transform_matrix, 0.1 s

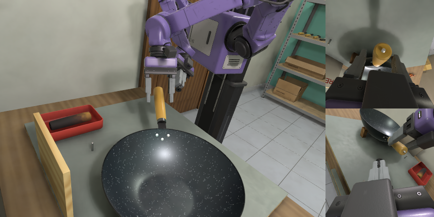R 355 250 155, 48 81 -33, 79 -23 57, 4. L 474 339 155, 4 40 -92, -95 30 9, 60. Base. Camera 758 858 463, -44 -75 -50, -90 41 16
right matrix: -0.386 0.786 0.483 0.355 0.537 -0.235 0.810 0.250 0.750 0.572 -0.332 0.155; gripper: 0.004
left matrix: -0.308 -0.951 0.042 0.474 -0.867 0.298 0.399 0.339 -0.392 0.086 -0.916 0.155; gripper: 0.060
base: 0.000 0.000 0.000

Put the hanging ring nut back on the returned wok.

right matrix: -0.699 0.530 0.479 0.361 0.579 0.027 0.815 0.249 0.419 0.847 -0.326 0.157; gripper: 0.000
left matrix: -0.307 -0.951 0.042 0.474 -0.867 0.298 0.400 0.340 -0.393 0.087 -0.916 0.160
